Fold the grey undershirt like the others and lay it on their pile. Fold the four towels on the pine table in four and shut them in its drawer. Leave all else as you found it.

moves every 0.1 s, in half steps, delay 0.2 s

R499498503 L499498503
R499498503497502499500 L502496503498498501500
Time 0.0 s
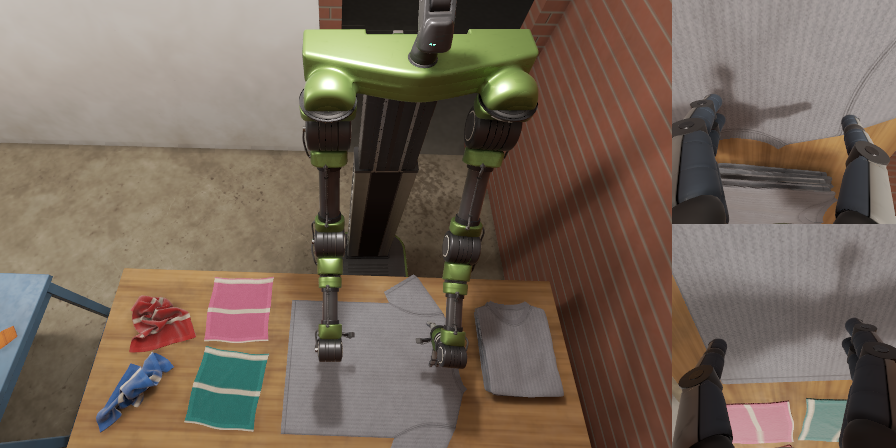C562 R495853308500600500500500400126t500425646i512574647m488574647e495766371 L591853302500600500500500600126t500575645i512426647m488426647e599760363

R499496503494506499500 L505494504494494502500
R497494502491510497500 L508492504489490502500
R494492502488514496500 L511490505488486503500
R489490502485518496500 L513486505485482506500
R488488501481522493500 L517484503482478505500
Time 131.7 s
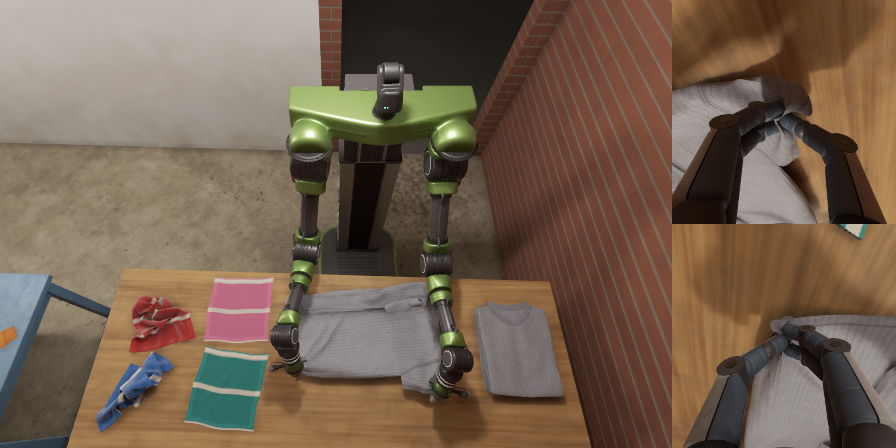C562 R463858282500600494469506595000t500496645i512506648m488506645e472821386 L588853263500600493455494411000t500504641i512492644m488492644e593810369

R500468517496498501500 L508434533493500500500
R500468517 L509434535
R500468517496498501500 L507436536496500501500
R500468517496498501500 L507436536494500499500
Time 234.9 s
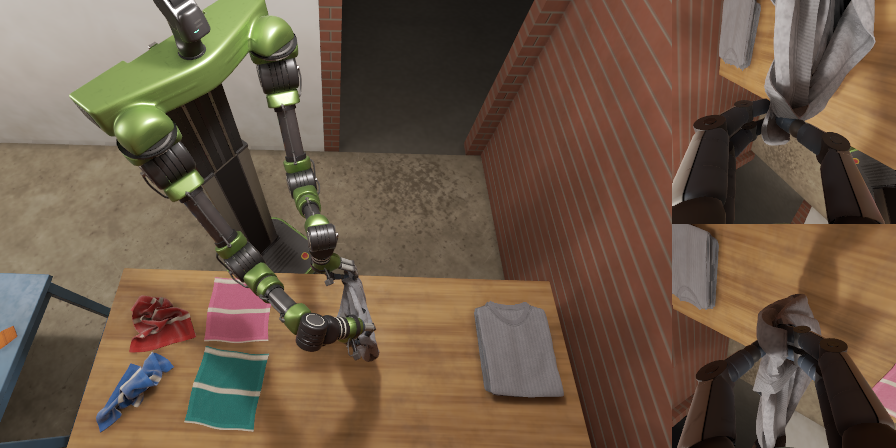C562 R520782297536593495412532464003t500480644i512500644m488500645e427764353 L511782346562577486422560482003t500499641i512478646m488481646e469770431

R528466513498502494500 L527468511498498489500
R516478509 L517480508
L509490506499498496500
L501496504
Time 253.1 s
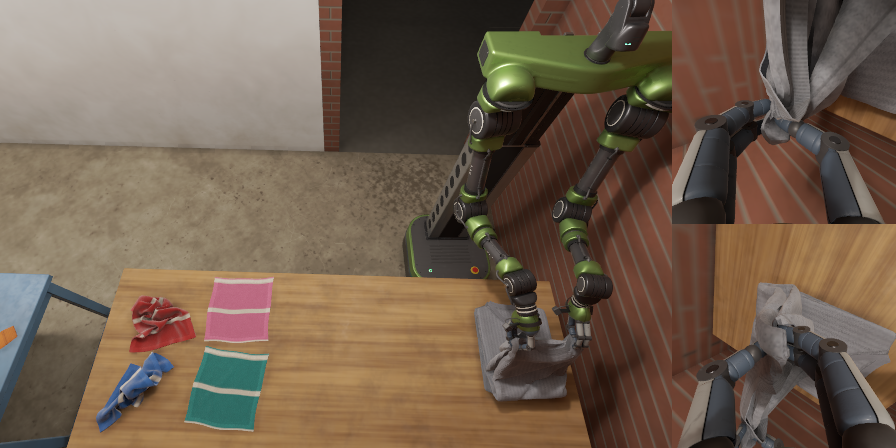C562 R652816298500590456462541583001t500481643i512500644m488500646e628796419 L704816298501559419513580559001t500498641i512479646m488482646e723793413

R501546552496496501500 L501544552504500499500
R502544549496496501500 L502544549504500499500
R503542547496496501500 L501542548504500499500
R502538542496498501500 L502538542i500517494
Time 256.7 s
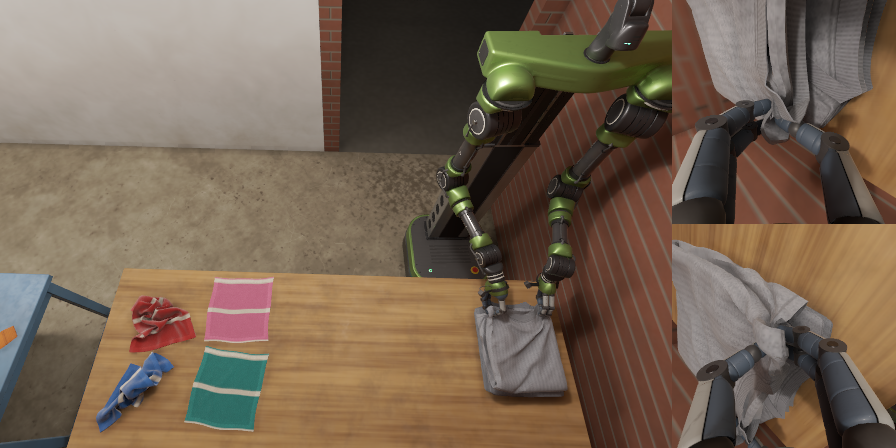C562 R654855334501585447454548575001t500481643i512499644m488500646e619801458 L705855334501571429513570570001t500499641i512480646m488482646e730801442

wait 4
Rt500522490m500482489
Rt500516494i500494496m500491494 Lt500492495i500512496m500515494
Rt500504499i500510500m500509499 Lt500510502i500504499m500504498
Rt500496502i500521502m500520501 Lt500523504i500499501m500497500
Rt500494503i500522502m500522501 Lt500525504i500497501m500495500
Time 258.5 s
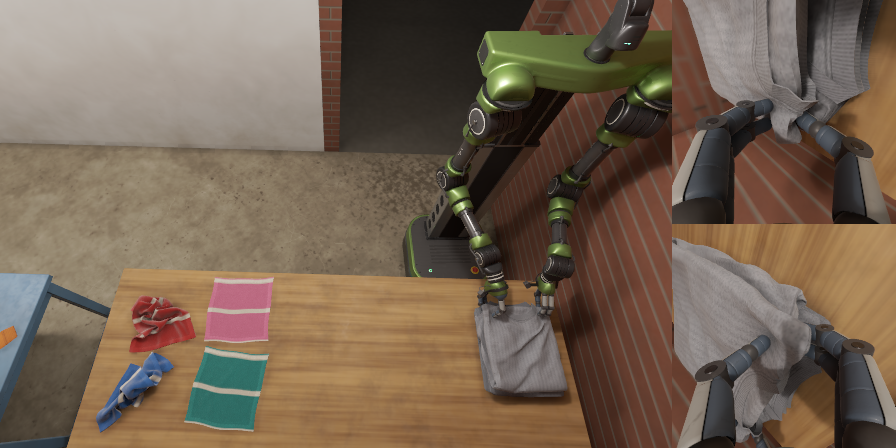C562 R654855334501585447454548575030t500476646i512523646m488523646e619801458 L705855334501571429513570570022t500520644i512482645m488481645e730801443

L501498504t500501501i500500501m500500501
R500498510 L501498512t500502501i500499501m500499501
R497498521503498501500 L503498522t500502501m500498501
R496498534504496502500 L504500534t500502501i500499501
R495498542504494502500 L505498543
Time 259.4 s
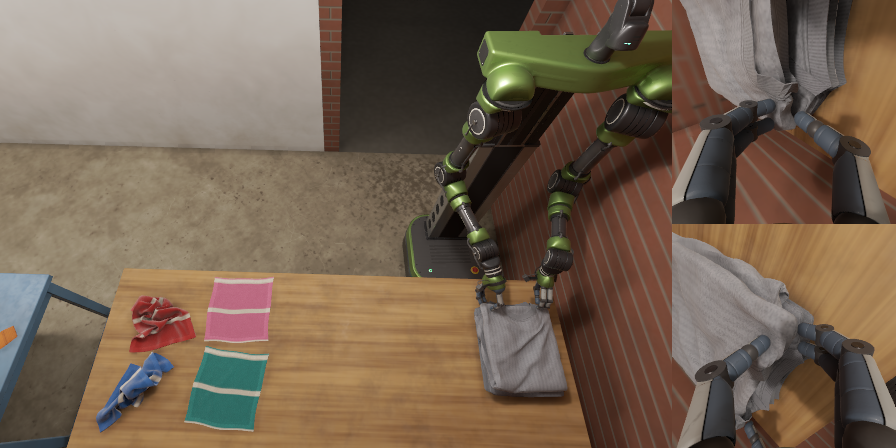C562 R653855342501586449451545575030t500476646i512523646m488523646e618800463 L706855342501571429513570570021t500521645i512482646m488482646e733801449

R492474549508492504500 L500476553497500499500
R493460546506492506500 L501460548
R492448532505492504500 L500450536496498501500t500501500
R493446519507494503500 L500446522494498502500
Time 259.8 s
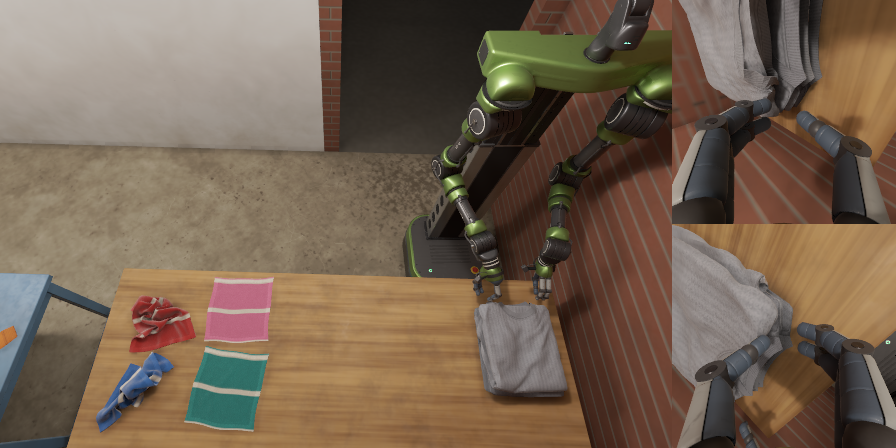C562 R651853350501588453446540574030t500476646i512523646m488523646e615798470 L706853351501570429513570570028t500523646i512478646m488478647e736801457

R493444507507494503500 L498446508492498503500
R491444501507496503500 L497446502491498504500
R491444497506496501500 L494444499491498504500
R492444496506498501500 L494444499491496504500
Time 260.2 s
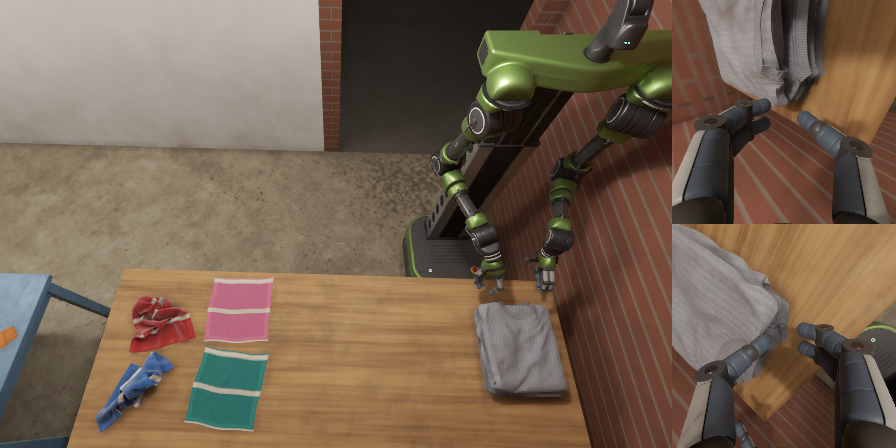C562 R650844354501590456442536573029t500476646i512523646m488523646e615797474 L706844355501568427512573567029t500524646i512477646m488478647e738800462

R492442496506498501500 L492442496491496504500
R491438494507498503500 L491440494491496504500
R490436490507496503500 L489438491491496504500
R491436487507496503500 L488438489491496504500
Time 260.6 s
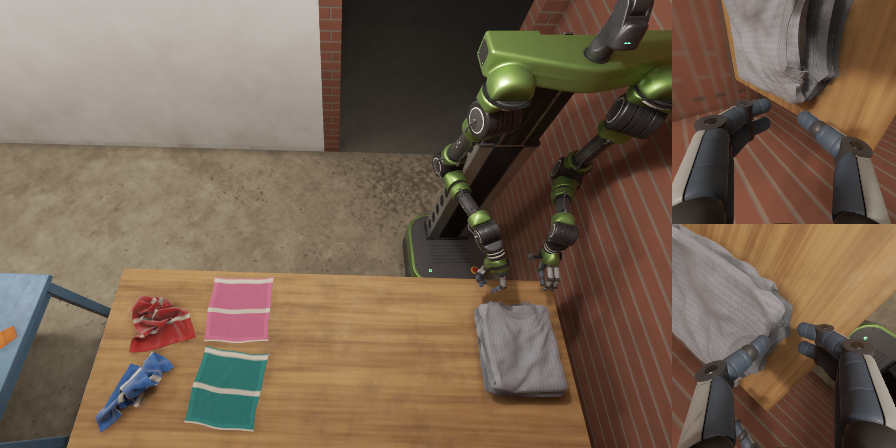C562 R649834353501591459441534573029t500476646i512523646m488522646e616798472 L705834354501564423509577564029t500524646i512477646m488478647e739800463

R492436484506496501500 L487438485491496504500
R492436481506496501500 L488438482491498504500
R491440480506498501500 L487440480492498503500
R491446480506498501500 L488446482492498503500
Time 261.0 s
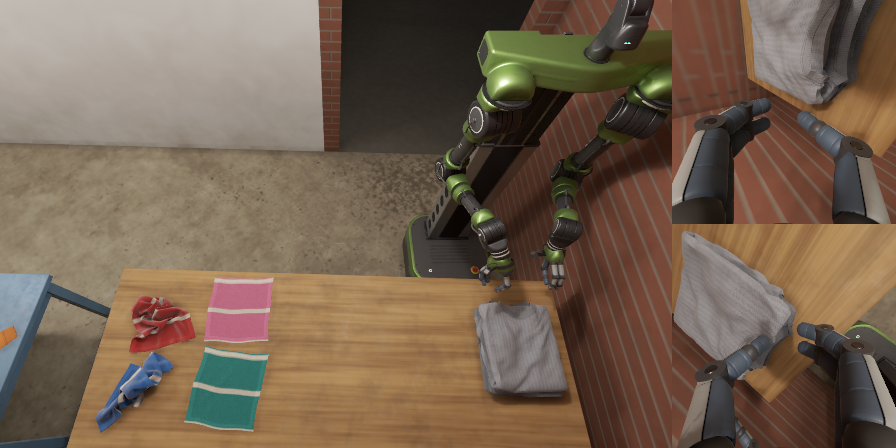C562 R647823351501593462439530573029t500476646i512523646m488522646e618799467 L703824352501560420505580560029t500524646i512477646m488478647e738800461

R495456482 L489456483
R497464485503498501500 L493466486497498502500
R497478492 L496478491
L498488497498500501500
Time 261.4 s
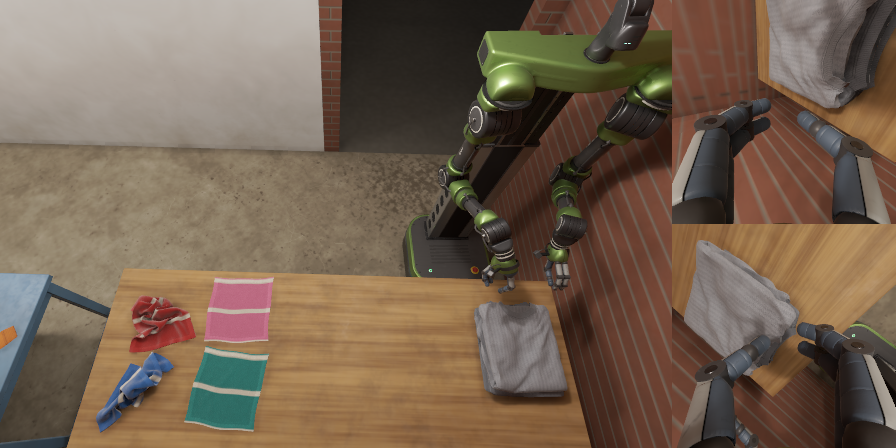C562 R646815347501594465438528573029t500476646i512523646m488522646e621801459 L701815348501557418504582557029t500524646i512477646m488478647e736801456

hold
R501498502
hold
hold
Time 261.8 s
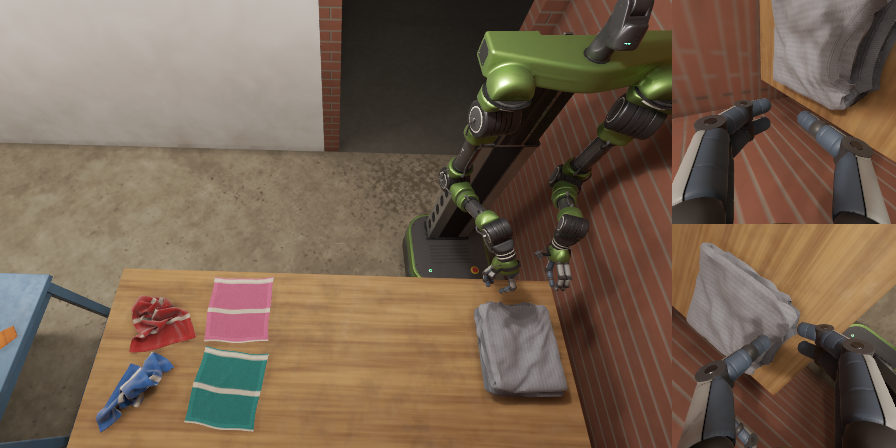C562 R645813346501594466437527573029t500476646i512523646m488522646e621801456 L701813347501556417503583556029t500524646i512477646m488478647e735801454

hold
hold
R501500502 L499502503
hold
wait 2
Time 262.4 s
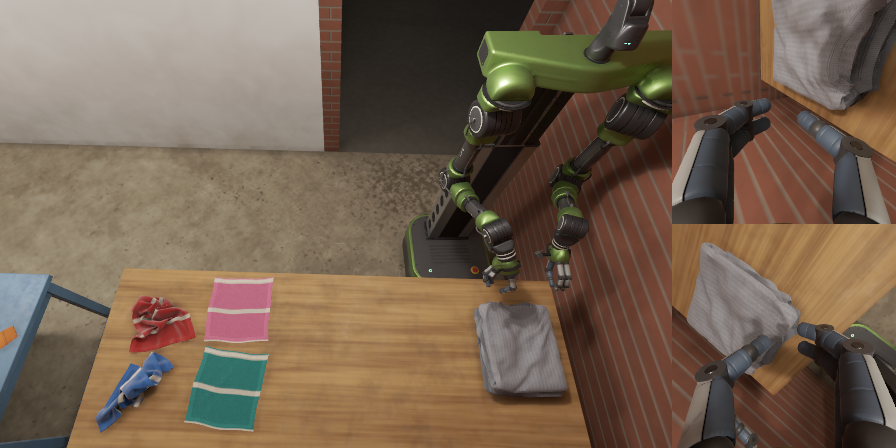C562 R646813346501594466437527573029t500476646i512523646m488522646e621801456 L701813347501556417503583556029t500524646i512477646m488478647e735801454

R499502506499496503500t500496500i500504500m500504500 L502502511t500504500i500496500m500496500
R499504513501490504500 L505504518
R496508519500482507500t500497500 L509508530503498501500
R495508525498478508500 L509512538
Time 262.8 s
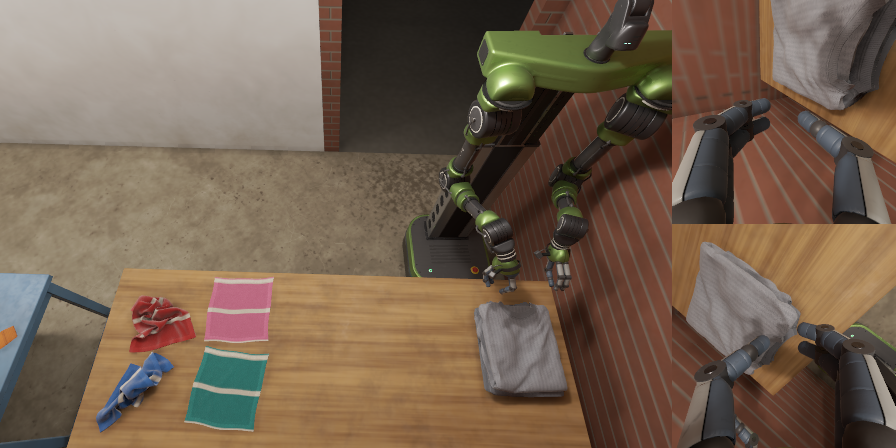C562 R646813346501594466436527572032t500474646i512524646m488524646e621801456 L701814348501556417503583556032t500525646i512476646m488476647e736801455

R494512531498474511500 L509516545506498501500
R495514535496470512500 L509518549506500501500
R494516538497466514500 L514520556508500502500
R492518542498462516500 L514524560508500502500
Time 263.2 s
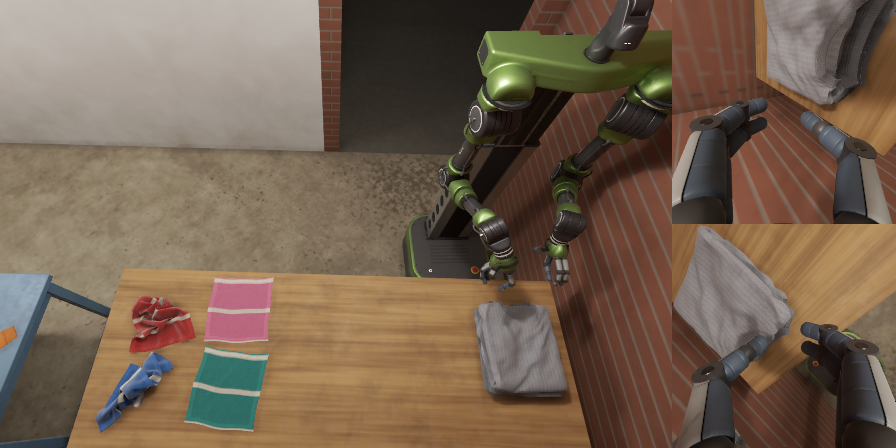C562 R645815350500594465426524563037t500473646i512526646m488526646e621801459 L702816354501558418502582558037t500528646i512474647m488474647e738800459

R491520544498458518500 L517524564508500502500
R491522547498456518500 L515526565507500500500
R494522548498456518500 L515526565508498502500
R494522548498454518500 L515526565508498502500
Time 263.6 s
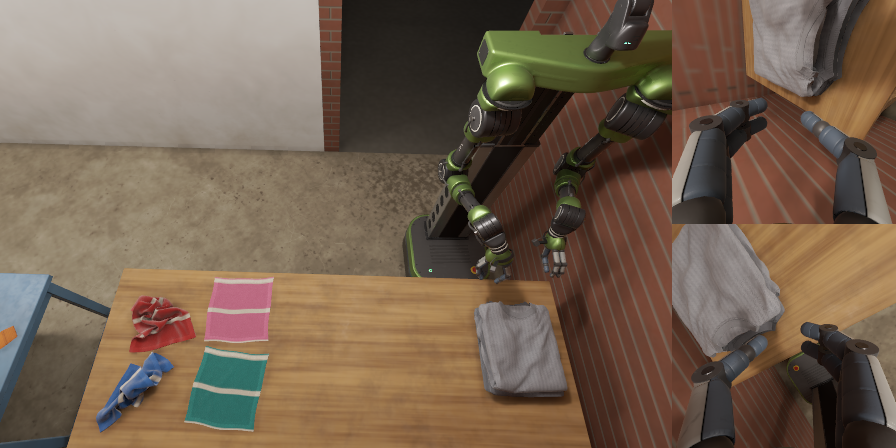C562 R643818357499593463412517544037t500473646i512526646m488526646e621800465 L704820364501562421502579562037t500528646i512474647m488474647e743799467

R494522545498454518500 L515526562510498500500
R494524545498454518500 L515526558510500500500
R494524545498456518500 L513524554508500502500
R494524545498456518500 L512524550508500502500
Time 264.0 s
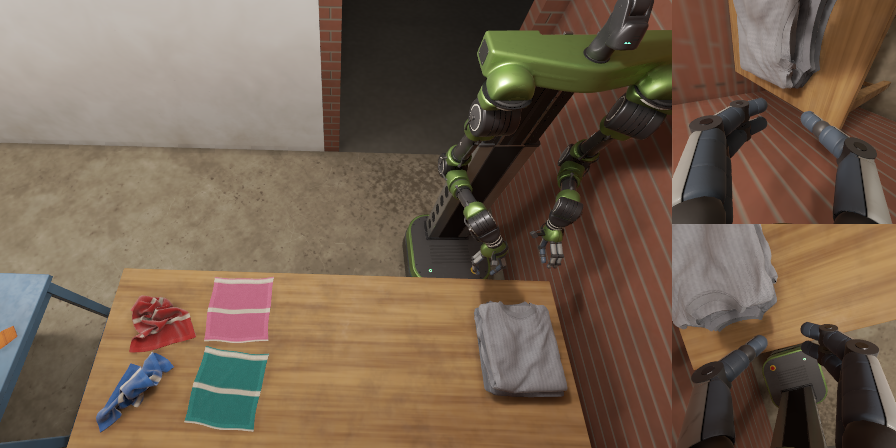C562 R642822365499592462402507519037t500473646i512526646m488526646e621798471 L707825375501566425500575566037t500528646i512474647m488474647e749796476

R495522542498456518500 L511524548508498502500
R495524542498454518500 L511524545510498500500
R496524541496454519500 L511524541508498502500
R496524541498454518500 L511524538508500502500
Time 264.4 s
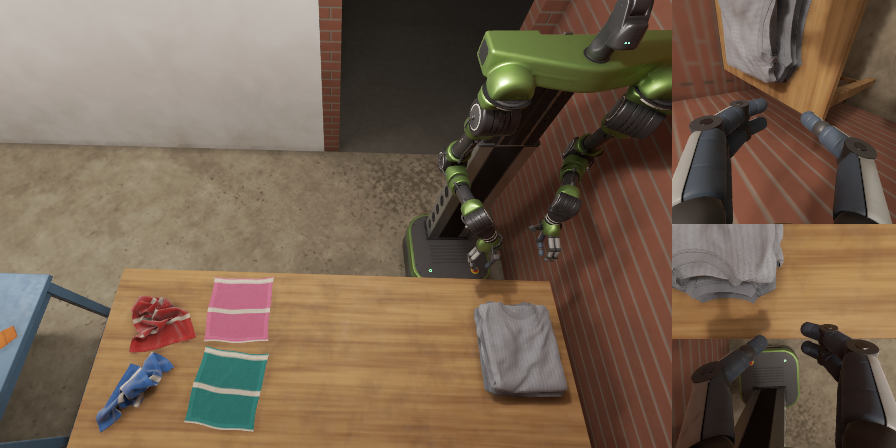C562 R641826372499592460400496492037t500473646i512526646m488526646e621797476 L709829383501569428500572569037t500528646i512474647m488474647e754793482

R499524542498454518500 L509524535510500500500
R500522539499456520500 L510522532512500499500
R500524539499456520500 L509522530513500501500
R499524537500456522500 L509522530513500501500
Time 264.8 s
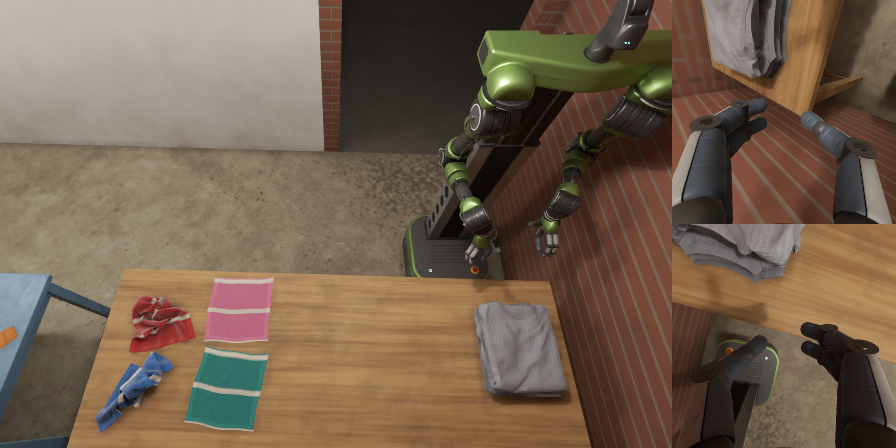C562 R641830379501591458407485466037t500473646i512526646m488526646e621796480 L711833390501573432499568573037t500528646i512474647m488474647e757790486

R499524537502456521500 L507522529513500501500
R500524539502456521500 L506520527513500501500
R500524539502456521500 L508520526514500500500
R499524537500456522500 L508520526513500498500
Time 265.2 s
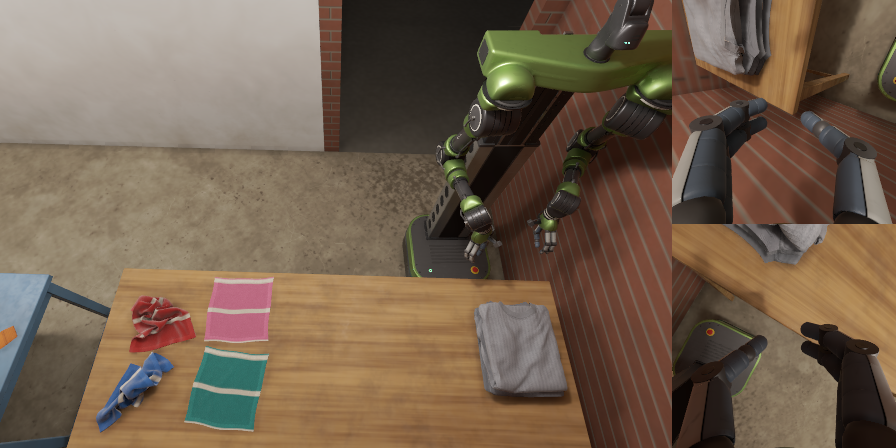C562 R641835385500591458422474443037t500473646i512526646m488526646e619795483 L712837395501578437499563578037t500528646i512474647m488474647e757789489

R499524534500456522500 L507520524513500498500
R499524534499456520500 L507520522512500499500
R500524536501454519500 L506520520513500501500
R499524534501456519500 L508520519513500501500
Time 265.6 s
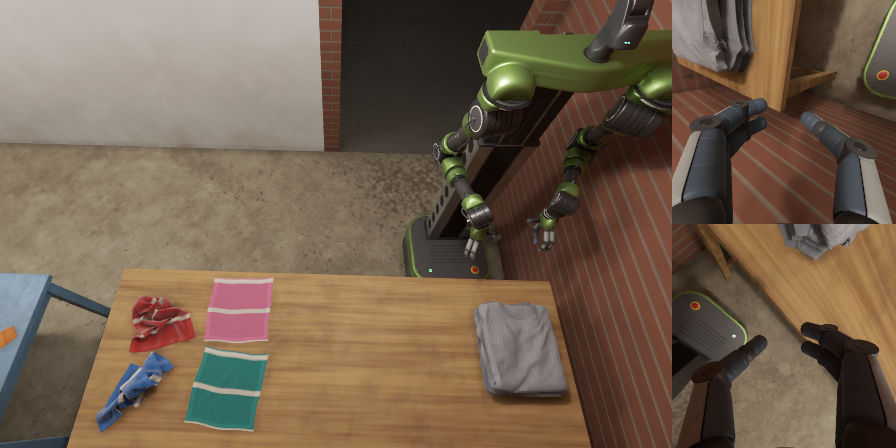C562 R641839391500591458443465426037t500473646i512526646m488526646e616793485 L714841399501583444499556583037t500528646i512474647m488474647e757788490

R498522533502458521500 L504518517513500501500
R500522532501460519500 L505518514512500499500
R500520529501462519500 L504516509512500499500
R500518524500464517500 L503514508510500500500
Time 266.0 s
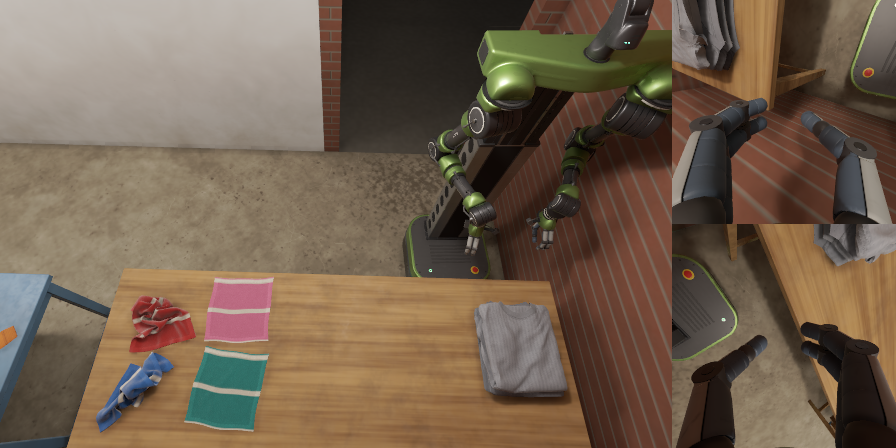C562 R641843397501591458468461414037t500473646i512526646m488526646e612792488 L715844402501586450499550586037t500528646i512474647m488474647e755788491

R500516522500470514500 L503512505508500502500
R499514520501474512500 L502510503507500500500
R500512517500478510500 L502508503507500500500
R499510513500482507500 L501506502
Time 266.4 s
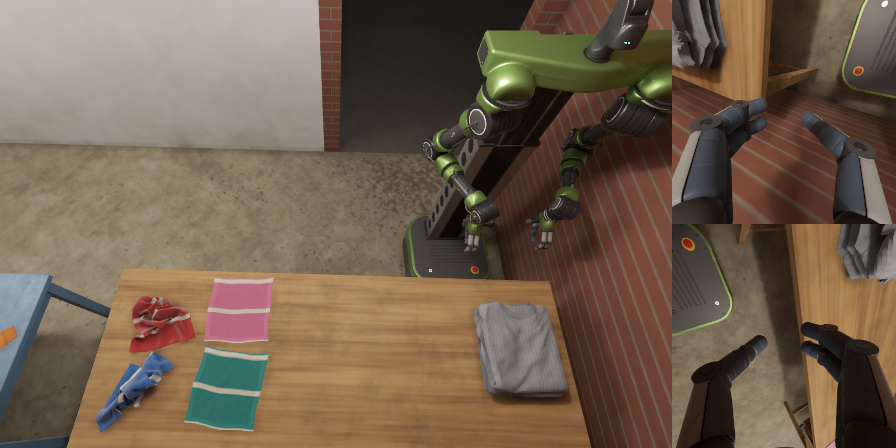C562 R641846401500591458490458410037t500473646i512526646m488526646e606791488 L715847404500589455499545589037t500528646i512474647m488474647e753789491

hold
hold
hold
hold
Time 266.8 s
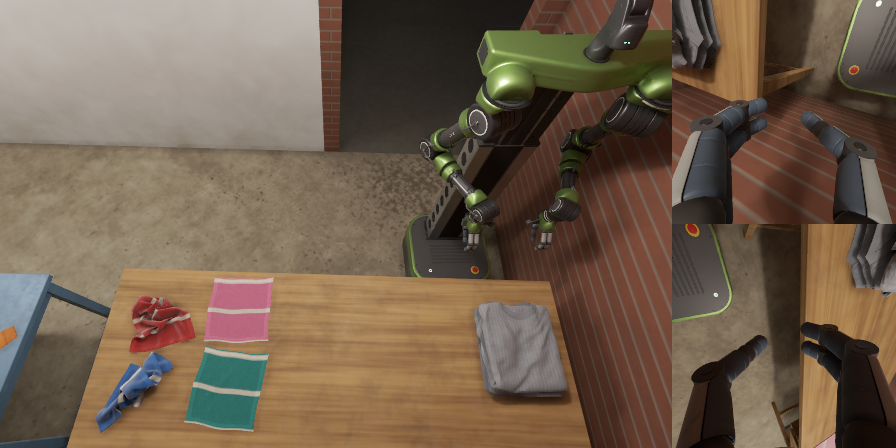C562 R641847403501591458501458409037t500473646i512526646m488526646e603790488 L716848404500590457499543590037t500528646i512474647m488474647e752790490

B500497500
L500500500 B499492500
B498486500
R496500501500500500500 L496500501 B498481499
B497475499
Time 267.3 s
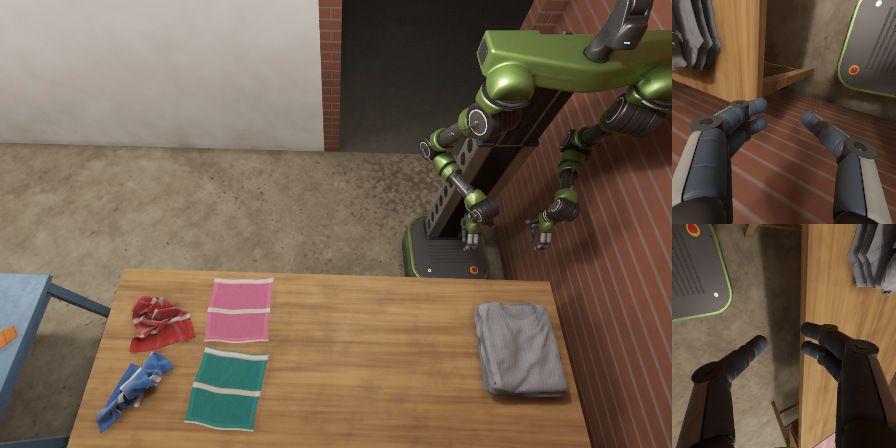C562 R639847404501591458501458409037t500473646i512526646m488526646e602790488 L714848404500590457498543590037t500528646i512474647m488474647e750790490

B497469499
B496464500
B496459499
B495454499
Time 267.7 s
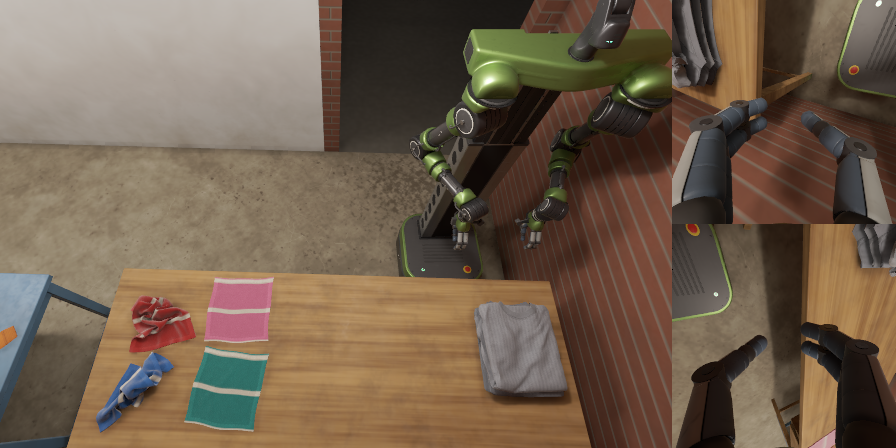C562 R628847405500591458501458409037t500473646i512526646m488526646e592790490 L703848405500590457499543590037t500528646i512474647m488474647e741790491

B494450499
B494446499
B493441499
B493437499
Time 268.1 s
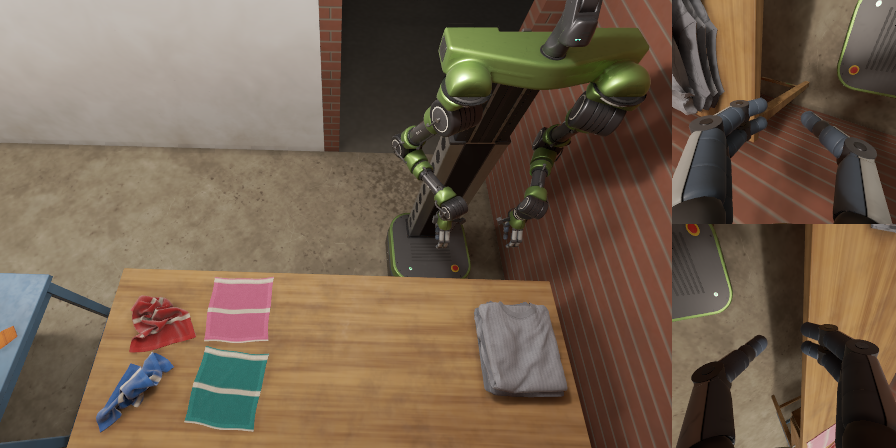C562 R608847407500591458500458409037t500473646i512526646m488526646e574790492 L683848407500590457499543590037t500528646i512474647m488474647e722790493

B492435499
B493432498
B492429498
B492427499
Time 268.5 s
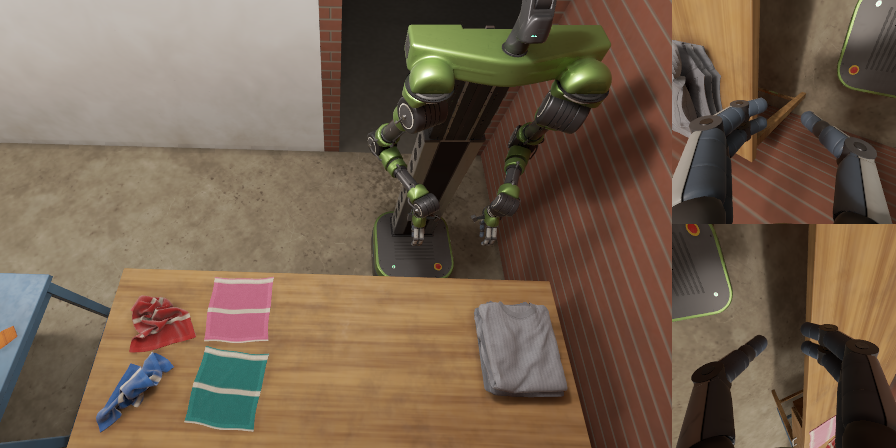C562 R582847410500591458500458409037t500473646i512526646m488526646e549790495 L657848410500590457499543590037t500528646i512474647m488474647e697790496

B492426499
B492425498
B491425498
B491424499
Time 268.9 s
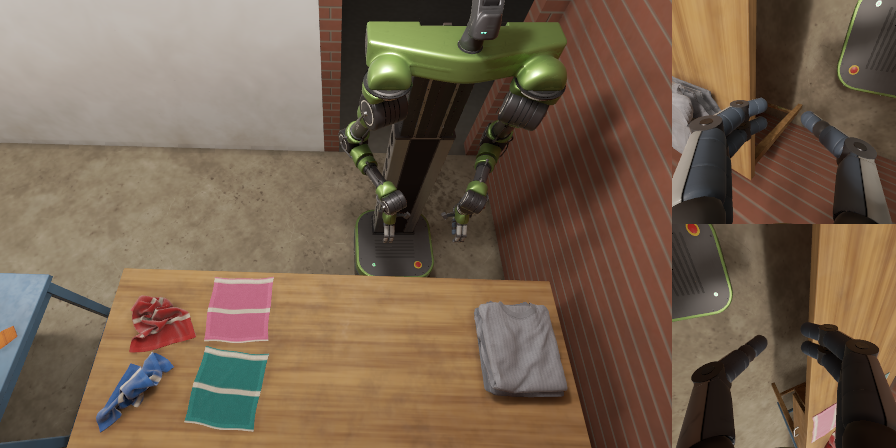C562 R551847414500591458500458409037t500473646i512526646m488526646e519790499 L626848414500590457500543590037t500528646i512474647m488474647e667790499

B491424499
B492425498
B492426498
B492428499
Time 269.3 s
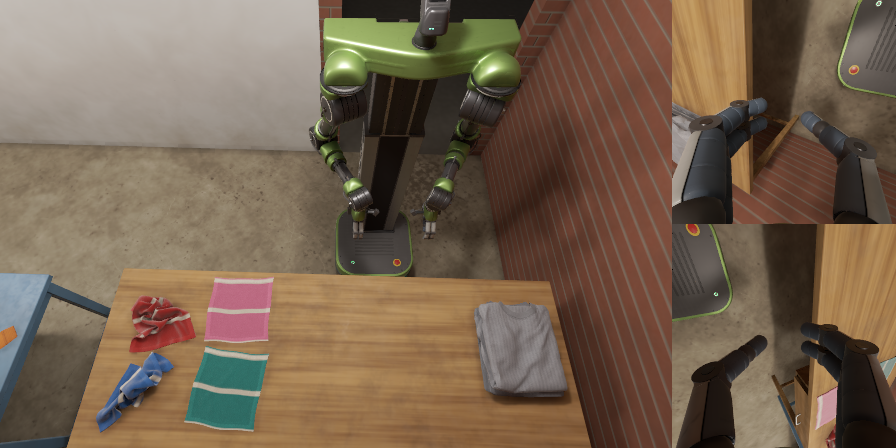C562 R520847418500591458499458409037t500473646i512526646m488526646e488790503 L595848417500590457500543590037t500528646i512474647m488474647e636790502

B492430499
B492433498
B493435498
B493438499
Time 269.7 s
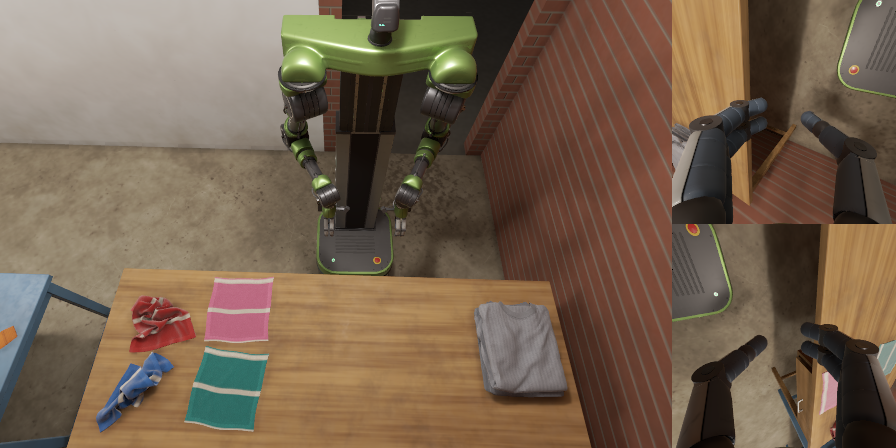C562 R490848422500591458499458409037t500473646i512526646m488526646e458790507 L565848421500590457501543590037t500528646i512474647m488474647e606790506

B494442499
B494446499
B495450499
B495455499
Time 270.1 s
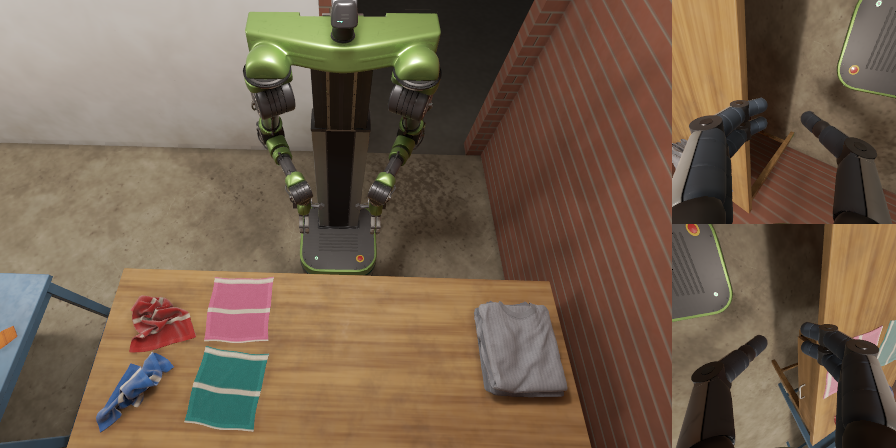C562 R464848425500591458498458409037t500473646i512526646m488526646e432790510 L539848424500590457501543590037t500528646i512474647m488474647e581790509

B495460499
B496465499
B497470500
B497476500
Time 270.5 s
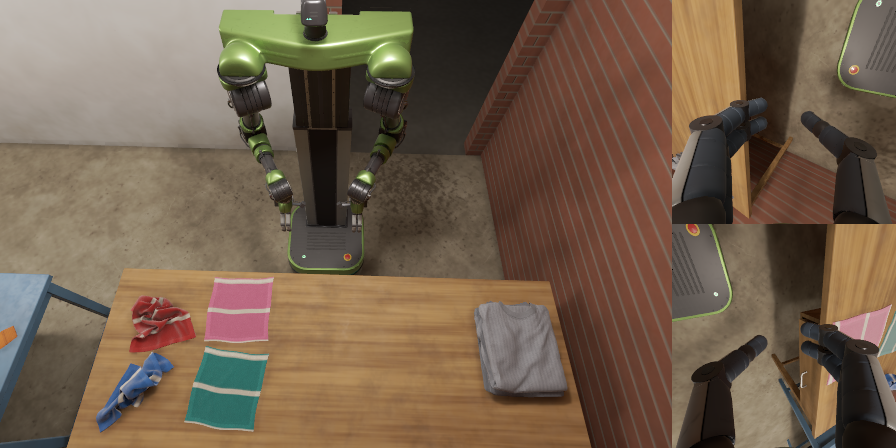C562 R446848428500591458498458409037t500473646i512526646m488526646e413790513 L521848426500590457501543590037t500528646i512474647m488474647e562790511

B498482500
B499488499
B499493500
hold
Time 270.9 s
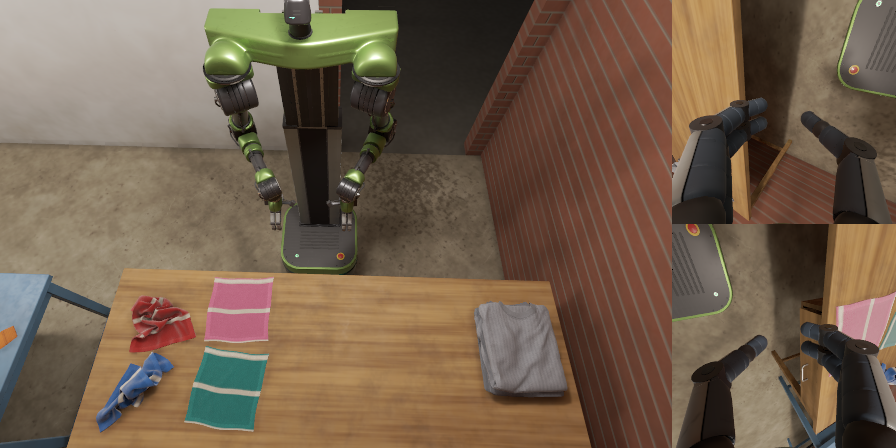C562 R437848429500591458498458409037t500473646i512526646m488526646e403790515 L512848428500590457501543590037t500528646i512474647m488474647e551790512

hold
hold
hold
hold
